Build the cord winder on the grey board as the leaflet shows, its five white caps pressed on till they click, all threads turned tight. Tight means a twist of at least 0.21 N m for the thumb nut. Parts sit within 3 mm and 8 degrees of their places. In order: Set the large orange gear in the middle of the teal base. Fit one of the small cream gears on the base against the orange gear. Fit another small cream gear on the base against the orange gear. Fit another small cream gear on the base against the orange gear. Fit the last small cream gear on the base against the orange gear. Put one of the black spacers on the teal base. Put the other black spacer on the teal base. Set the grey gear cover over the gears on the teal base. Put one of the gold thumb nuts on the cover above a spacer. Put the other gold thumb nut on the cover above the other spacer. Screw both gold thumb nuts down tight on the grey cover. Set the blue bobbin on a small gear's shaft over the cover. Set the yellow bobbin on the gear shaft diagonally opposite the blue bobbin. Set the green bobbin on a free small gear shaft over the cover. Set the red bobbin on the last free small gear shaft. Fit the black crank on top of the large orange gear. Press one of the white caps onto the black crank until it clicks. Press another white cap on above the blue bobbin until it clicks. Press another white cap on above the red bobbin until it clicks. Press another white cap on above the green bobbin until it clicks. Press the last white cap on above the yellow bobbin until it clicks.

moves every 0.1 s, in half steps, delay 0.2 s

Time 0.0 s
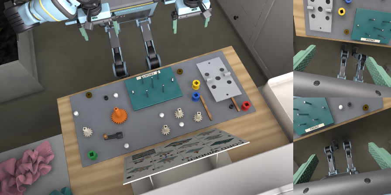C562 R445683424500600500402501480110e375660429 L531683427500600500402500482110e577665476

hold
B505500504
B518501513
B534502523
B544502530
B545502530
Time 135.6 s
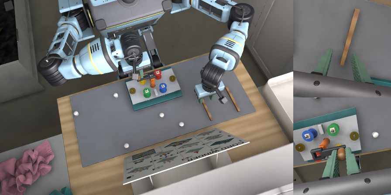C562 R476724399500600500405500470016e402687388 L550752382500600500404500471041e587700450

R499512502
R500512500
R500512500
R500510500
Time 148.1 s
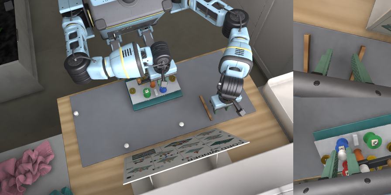C562 R502737396500600500404500471018e426690390 L564752368500600500404500472042e580701444

R500510500
R500510500
R500506500
hold
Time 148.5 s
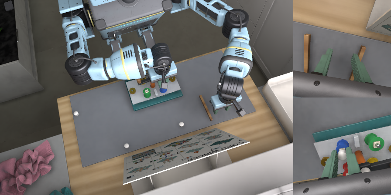C562 R503739396500600500404500470018e426691389 L564752368500600500404500472042e580701444

hold
R500504500
R500508500
R500512500
R500512500
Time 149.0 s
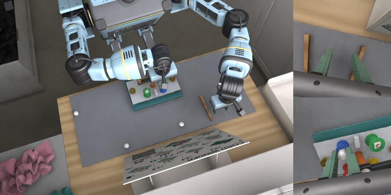C562 R503740396500600500404500470018e426691389 L564752369500600500404500472042e580701444

R500514500
hold
hold
R500500500
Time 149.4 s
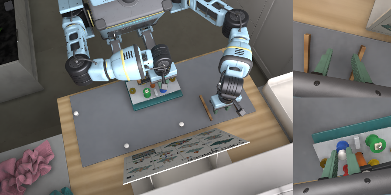C562 R503740396500600500404500471018e426692389 L564752369500600500404500472042e580701444

hold
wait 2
R500500500500500500511
hold
hold
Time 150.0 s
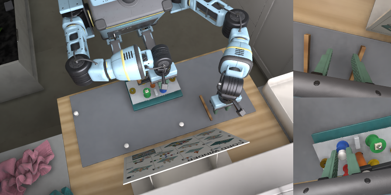C562 R503740396500600500404500470018e426692389 L564752369500600500404500472042e580701444

hold
R500498500 L498500499
R498476496 L478500493
R495450491500500500512 L448500485
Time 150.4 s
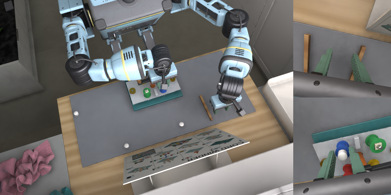C562 R503740396500600500404500470029e426692389 L564752368500600500404500472042e580701444

R474452465 L423500478
R454472433 L411502473
R441496413 L407502470
R438514410e445512489 L408500471
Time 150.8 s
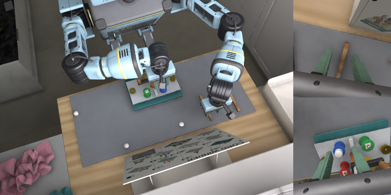C562 R497731388500600500404500470041e421688389 L549752364500600500404500472042e572701437

R440526412e451514492 L407500472
R441528410e454516494 L409500474
R441530410e464518494 L423500478
R440532412499500502500e471520495 L442502483
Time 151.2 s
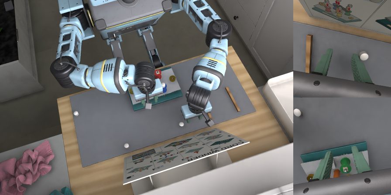C562 R485735369501600500405501470041e410692387 L529752358500600500404500472042e557701429

R441530413e474516497 L467498490
R441530413
R440536412
R442540416
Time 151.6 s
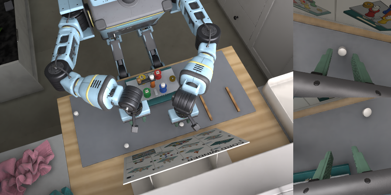C562 R472742350501600500405501470041e404696386 L521752356500600500404500472042e550701427

R454542433499500502500
R470542454 L500500500
R486528476
hold
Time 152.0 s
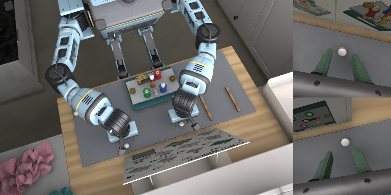C562 R462751335500600501405500470041e404701386 L521752356500600500404500472042e550701427

R498500499
R500500500 L500500500
hold
L500514500
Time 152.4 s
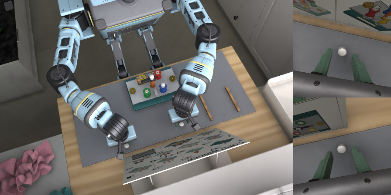C562 R461752334500600500405500470041e404702386 L521752356500600500404500472042e550701427

L499530502
L499532502
L499524502
L499512502
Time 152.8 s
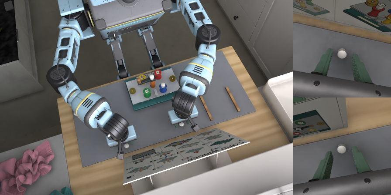C562 R461752334500600500405500470041e404702386 L521757356500600500404500472042e551704427

hold
hold
L500500500500500500460
L500500500500500500460
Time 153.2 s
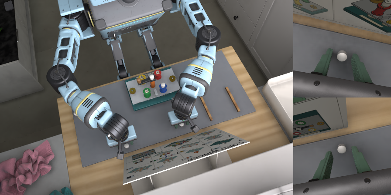C562 R461752334500600500405500470041e404702386 L521758356500600500404500472042e551704427

L500500500500500500467
hold
L500498500
L499474502
